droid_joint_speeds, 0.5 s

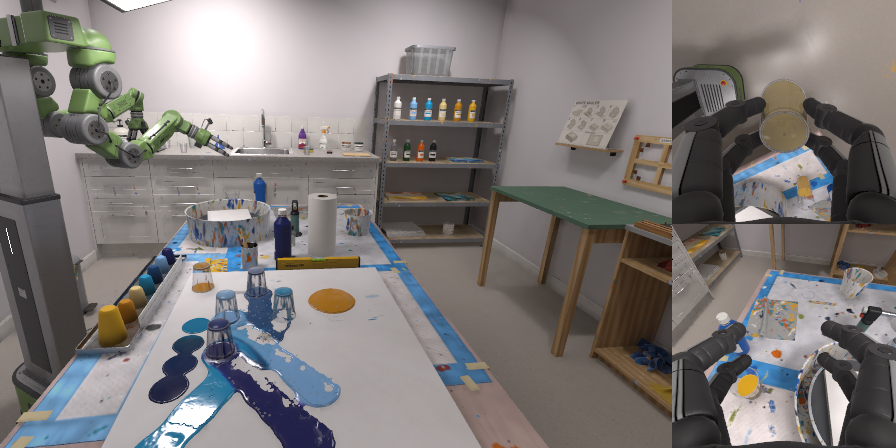R joints -10 -25 68 76 110 90 -73, 599 -278 346, 65 -57 -50, -65 -76 1, 72, tips 18 -44 147, 18 44 146, -18 44 147, -18 -44 146. L joints 12 16 73 24 119 149 -73, 585 302 315, -1 0 -100, 100 0 -1, 34, tips 19 25 146, 18 -25 146, -18 -23 146, -18 23 146. Torso joints 785. Base. Camera -736 -1495 559, 86 41 -31, 44 -90 3

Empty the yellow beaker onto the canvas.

[0.01, -0.01, 0.00, 0.01, 0.02, -0.01, 0.00, 0.42, 0.000, 0.000, 0.000, 0.000, 0.000, 0.000, 0.000, 0.000, 0.000, 0.000, 0.000, 0.000, -0.01, -0.01, 0.01, 0.00, -0.01, 0.01, 0.00, 0.85, 0.000, 0.000, 0.000, 0.000, 0.000, 0.000, 0.000, 0.000, 0.000, 0.000, 0.000, 0.000, 0.000, 0.046, 0.056, 0.161]
